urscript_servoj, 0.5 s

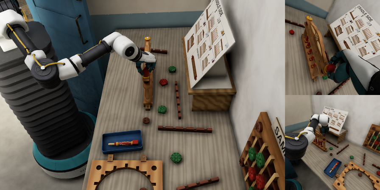R joints 5 67 96 69 -61 -3, 464 -522 243, 0 0 -100, 99 14 0, 25, tips 14 26 124, 24 65 126, 6 66 126, -10 40 60, -21 39 54. Torso joints 448. Base. Camera 42 -1302 1024, 31 61 -73, 86 -51 -6
servoj([0.0943, 1.1664, 1.6747, 1.2008, -1.0615, -0.0454])
rq_move(190)
set_thumb([0.014, 0.026, 0.124])
set_index([0.024, 0.065, 0.126])
set_middle([0.006, 0.066, 0.126])
set_ring([-0.010, 0.040, 0.060])
set_little([-0.021, 0.039, 0.054])
set_torso([0.448])
set_base([0.000, 0.000, 0.0000])

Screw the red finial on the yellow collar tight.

servoj([0.2021, 0.8351, 1.7841, 0.3747, -1.4879, 0.8381])
rq_move(228)
set_thumb([0.017, 0.035, 0.122])
set_index([0.023, 0.057, 0.124])
set_middle([0.006, 0.057, 0.123])
set_ring([-0.011, 0.042, 0.056])
set_little([-0.021, 0.040, 0.053])
